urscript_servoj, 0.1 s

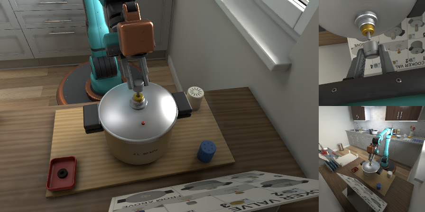R joints 9 -11 106 0 42 0, 688 -93 245, 67 -10 -73, 15 99 0, 27. Camera 1046 -265 614, -55 37 -75, 50 86 6
servoj([0.1485, -0.1938, 1.8503, 0.0026, 0.7320, -0.0020])
rq_move(192)

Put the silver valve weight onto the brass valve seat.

servoj([0.1488, -0.1920, 1.8569, 0.0028, 0.7232, -0.0022])
rq_move(255)
